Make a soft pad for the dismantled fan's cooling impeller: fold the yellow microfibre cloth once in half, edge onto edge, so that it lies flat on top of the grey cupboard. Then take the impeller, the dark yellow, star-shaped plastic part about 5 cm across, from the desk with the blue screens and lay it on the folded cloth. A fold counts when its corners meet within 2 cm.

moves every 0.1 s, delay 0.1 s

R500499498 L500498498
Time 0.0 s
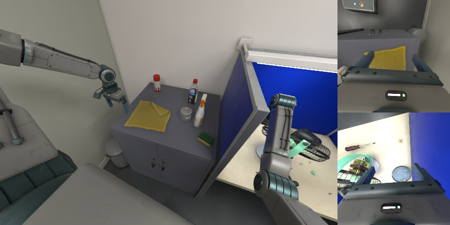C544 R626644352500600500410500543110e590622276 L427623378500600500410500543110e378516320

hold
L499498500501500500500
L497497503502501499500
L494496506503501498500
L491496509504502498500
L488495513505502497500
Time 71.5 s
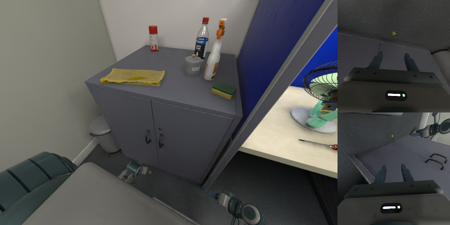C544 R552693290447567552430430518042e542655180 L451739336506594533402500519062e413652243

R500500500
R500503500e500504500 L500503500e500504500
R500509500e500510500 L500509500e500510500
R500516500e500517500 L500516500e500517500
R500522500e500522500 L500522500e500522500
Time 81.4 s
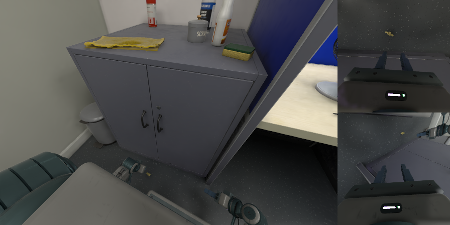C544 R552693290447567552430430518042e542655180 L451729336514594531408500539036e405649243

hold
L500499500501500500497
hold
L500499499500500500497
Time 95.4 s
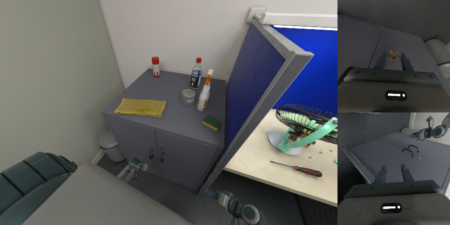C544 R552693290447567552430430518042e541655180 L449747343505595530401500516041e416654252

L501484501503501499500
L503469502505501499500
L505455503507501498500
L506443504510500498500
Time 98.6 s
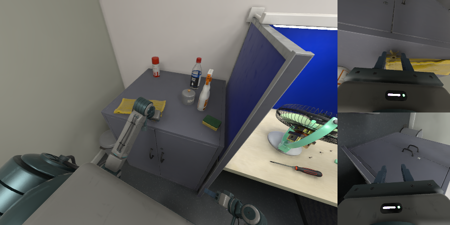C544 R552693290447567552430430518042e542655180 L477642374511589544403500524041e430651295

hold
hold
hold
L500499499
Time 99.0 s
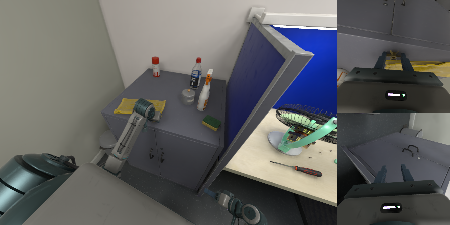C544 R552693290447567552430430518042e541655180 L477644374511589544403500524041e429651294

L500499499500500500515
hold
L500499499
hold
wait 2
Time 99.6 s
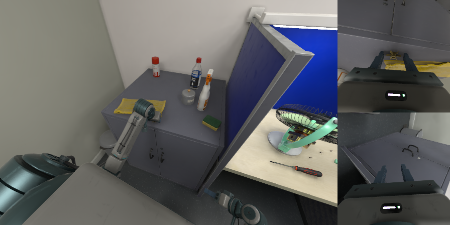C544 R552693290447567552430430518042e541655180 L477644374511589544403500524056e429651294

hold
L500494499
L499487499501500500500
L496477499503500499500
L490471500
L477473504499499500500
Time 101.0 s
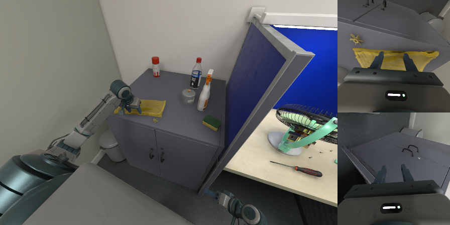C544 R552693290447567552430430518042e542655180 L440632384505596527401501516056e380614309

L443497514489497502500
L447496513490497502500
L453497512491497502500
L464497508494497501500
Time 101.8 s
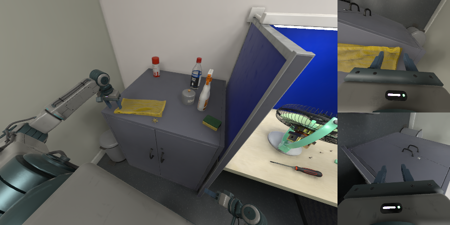C544 R552693290447567552430430518042e542655180 L415631391502599511400501510056e369596309

hold
hold
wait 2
L502498498
hold
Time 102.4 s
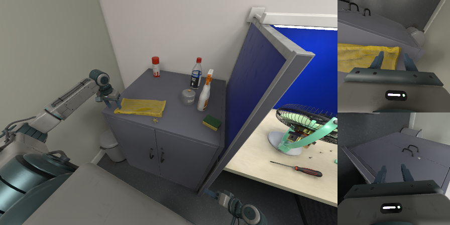C544 R552693290447567552430431518042e542655180 L415631391501599511400500510056e369596309

hold
hold
L501501499500500500460
L502505499500500500460
L503508499500500500460
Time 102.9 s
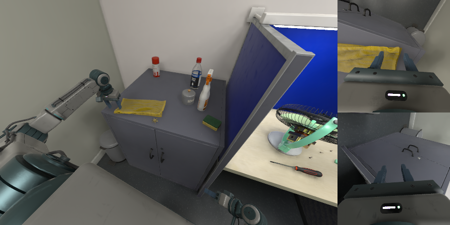C544 R552693290447567552430430518042e542655180 L415632391502599511400500510056e369597309

L504509499500500500460
L504510499500500500471
L503510499
L502509500
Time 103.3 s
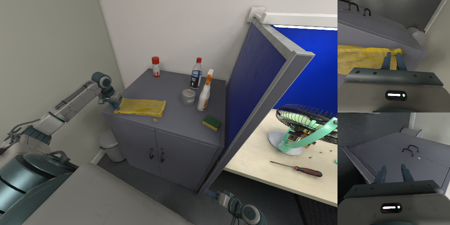C544 R552693290447567552430431518042e542655180 L416636391502599510400501510016e371601309

L501509500
L501509500
L500509499
L499507499
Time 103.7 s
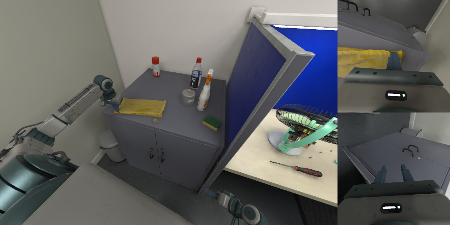C544 R552693290447567552430431518042e542655180 L416640391502599510400501510000e372604308

L497506500
L495503501
L494501501
L494499501
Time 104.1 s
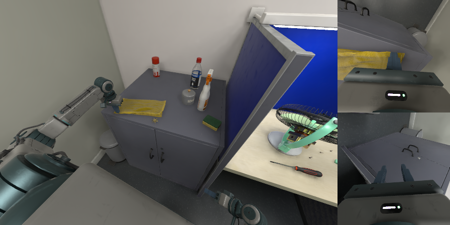C544 R552693290447567552430430518042e542655180 L415642392502599510400501510000e372604308

L494499500
L496498500
hold
L500498499
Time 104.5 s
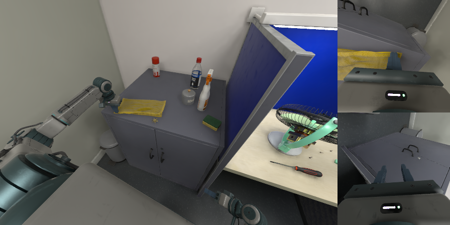C544 R552693290447567552430430518042e542655180 L413642392502599510400501510000e371603308

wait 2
L500493499
L501487499
L503479498
L505474497
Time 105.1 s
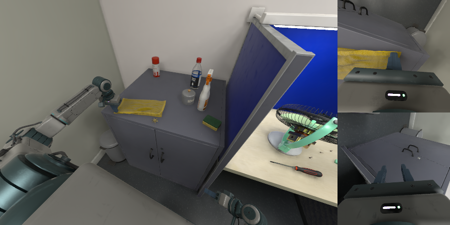C544 R552693290447567552430431518042e542655180 L414639392502599510400501510000e371601308

L506475497
L506480498
L504488498
hold
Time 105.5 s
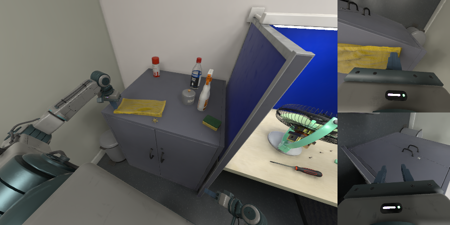C544 R552693290447567552430430518042e542655180 L415632392502599511400501510000e371599310

hold
hold
L506498498501501500500
L514498497503501500500
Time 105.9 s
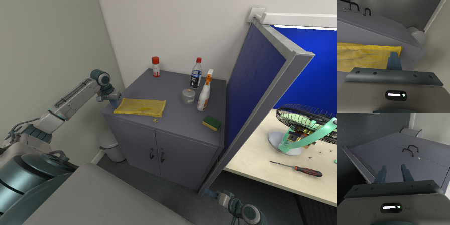C544 R552693290447567552430431518042e542655180 L416632392502599511401501510000e371599310

L528499497505502499500
L540499496507502499500
L552500495509503499500
L559499495510503499500
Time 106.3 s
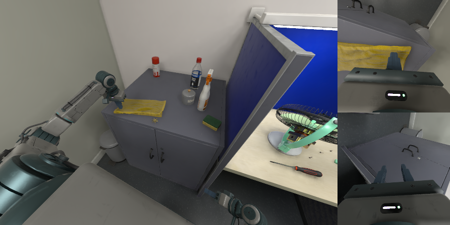C544 R552693290447567552430431518042e542655180 L428632391503598518401501513000e378608312

L562499495510503498500
L563499495510503498500
L563499494511504498500
L563498494511504498500
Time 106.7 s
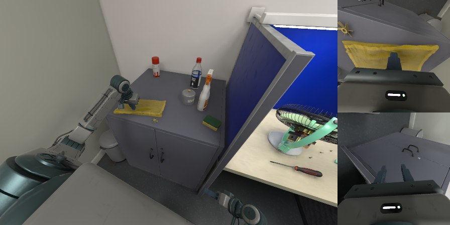C544 R552693290447567552430431518042e542655180 L453632389506595532402501518000e398626314

L562498494511504498500
L562498494510503498500
L558499494510503499500
L552499495509503499500
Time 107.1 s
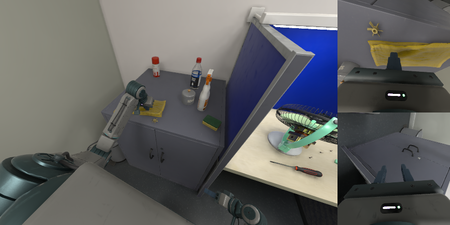C544 R552693290447567552430431518042e541655180 L474632388510590543402500522000e424641311

L539498496507502499500
L526498497504501499500
L513498498
L505499499501501500500
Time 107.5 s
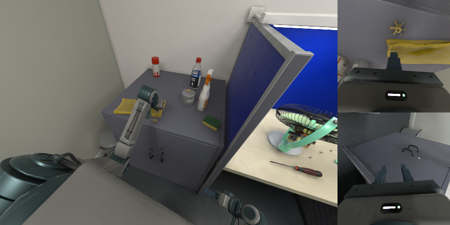C544 R552693290447567552430430518042e541655180 L482632387511588547403500523000e440646308

hold
hold
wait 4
L499500499
hold
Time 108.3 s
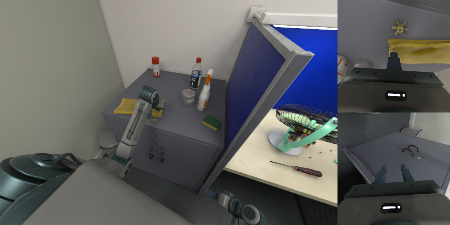C544 R552693290447567552430430518042e541655180 L483632387511587547403500524000e440646307

hold
hold
L500502502498500500500
L500505505496500501500
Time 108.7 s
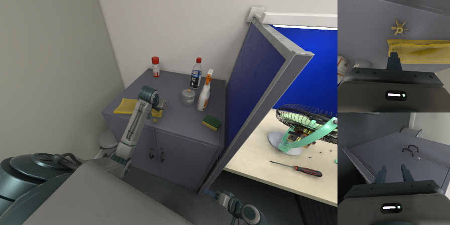C544 R552693290447567552430430518042e541655180 L483633388511588547403500524000e440646307

L500510509493500502500
L500514510492500502500
L500514508494500501500
L500512504
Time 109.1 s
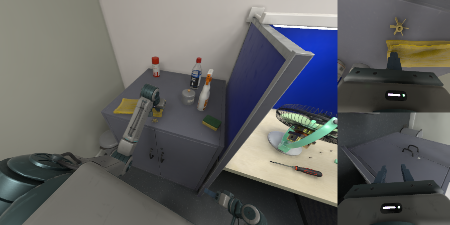C544 R552693290447567552430430518042e541655180 L483638391510592538403500524000e441645310

L501509500
L502508498
L503505496
L504502495
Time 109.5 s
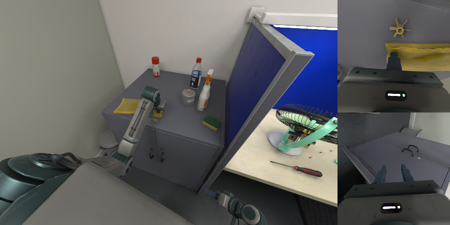C544 R552693290447567552430430518042e541655180 L483641391510592538403500524000e442646309

L504499494
L504499494
hold
L501498497
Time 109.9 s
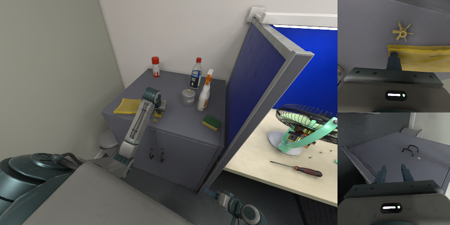C544 R552693290447567552430430518042e541655180 L485642389510592538403500524000e443646307

L500494499
L500489498
L498485496502500500500
L496483493505500499500
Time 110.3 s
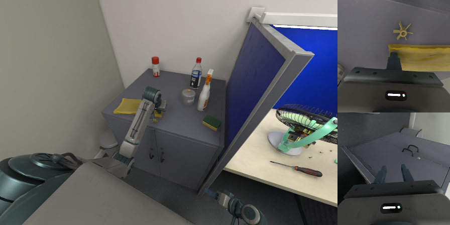C544 R552693290447567552430430518042e541655180 L484638389510591540403500524000e443646308

L493484489508500498500
L491485486510500497500
L492488487510500498500
L494491490507500498500
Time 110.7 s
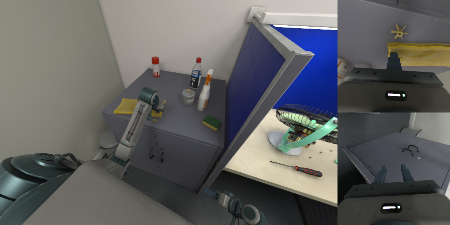C544 R552693290447567552430430518042e542655180 L482634385512587549403500524000e438647304

L497495495504500499500
hold
L500499499
hold
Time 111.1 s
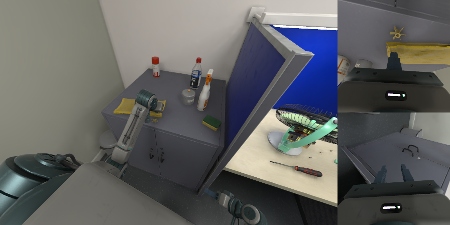C544 R552693290447567552430430518042e541655180 L481633384513585551403500524000e435648303

hold
L499498497502500500540
L499499496505500499540
L498499494510500497540
L497499492515500496540
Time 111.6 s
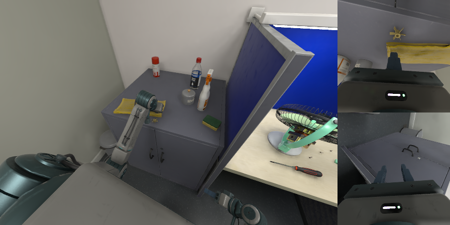C544 R552693290447567552430430518042e541655180 L481633383513583554403500524014e434649300

L496498490519500496537
L496497489521500495500
L496497488521500495500
L496497488522500495500
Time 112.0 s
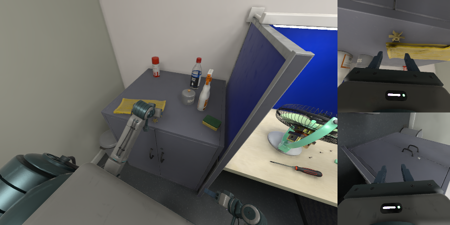C544 R552693290447567552430430518042e542655180 L479633380518565574403500524062e426653285

L496498487522500494500
L496498487522500494500
L496499488522500495500
L497500490522500495500
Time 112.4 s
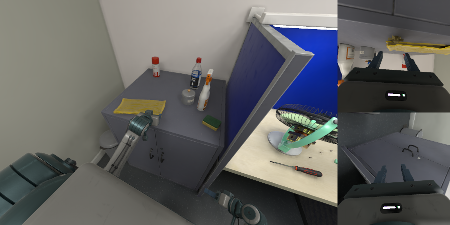C544 R552693290447567552430430518042e542655180 L478633377521545587403500524062e419655266

L498503493522500495500
L498507495522500495500
L499512499520500495500
L501515502517500496500
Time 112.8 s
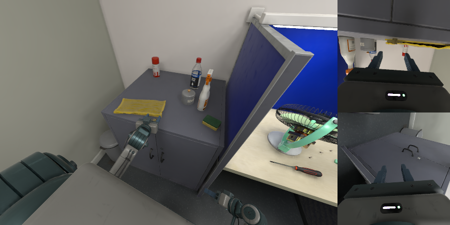C544 R552693290447567552430430518042e542655180 L477635375523517596403500523062e417655251

L503514503512500497500
L503513503507501498500
L502510502
L500509502
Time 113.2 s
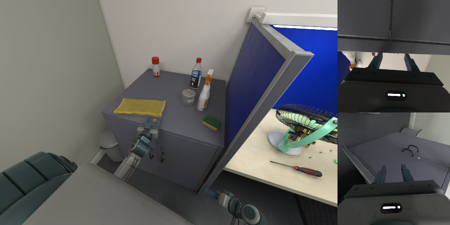C544 R552693290447567552430430518042e541655180 L478640376524506597403500524062e419655247

L500505501
hold
hold
hold
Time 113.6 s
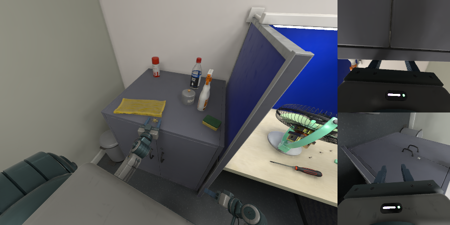C544 R552693290447567552430430518042e542655180 L478642376524505597403500524062e420655247

L500498499501500500497
hold
hold
L500499499500500500497
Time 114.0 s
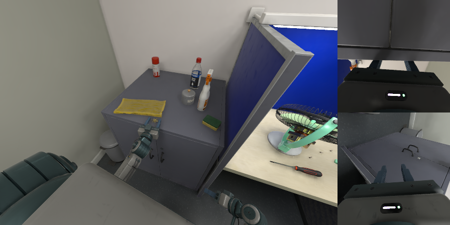C544 R552693290447567552430430518042e542655180 L478642377524505597403500524056e420655247

hold
L500499499500500500497
hold
L500498499500500500497
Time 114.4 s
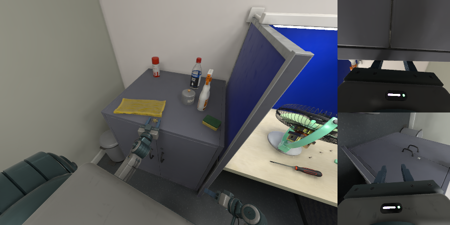C544 R552693290447567552430430518042e542655180 L478642377524505597403500524053e420655247

hold
L500498499500500500497
hold
L500499499500500500497
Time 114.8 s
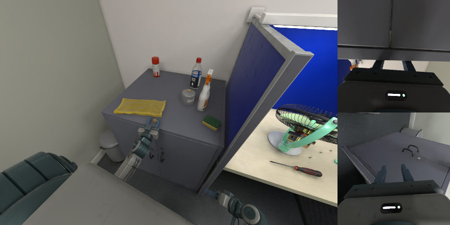C544 R552693290447567552430430518042e542655180 L478642377524505597403500524047e420655247

hold
L499499499500500500497
hold
L500499499500500500497
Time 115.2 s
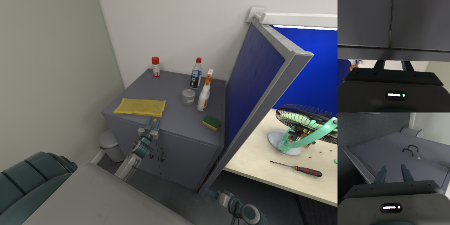C544 R552693290447567552430430518042e542655180 L478642377524505597403500524042e419655247

hold
L500499499500500500497
hold
L500499499500500500497
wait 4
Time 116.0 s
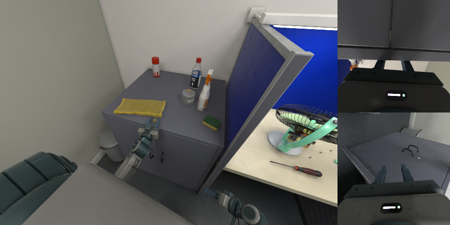C544 R552693290447567552430430518042e542655180 L478642376524505597403500524041e420655247

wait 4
L499493499
L498487499499500502500
L495483501499500509500
L491483502500501518500
L486483504501501527500
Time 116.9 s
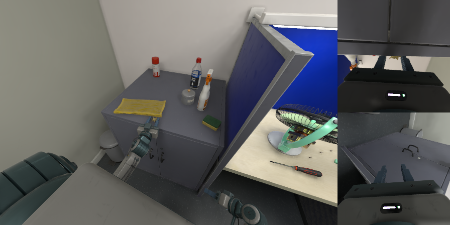C544 R552693290447567552430430518042e542655180 L476638377523508597403491524041e416654250

L482483505502502534500
L480484506502502537500
L480485506502503539500
L480487507503504539500
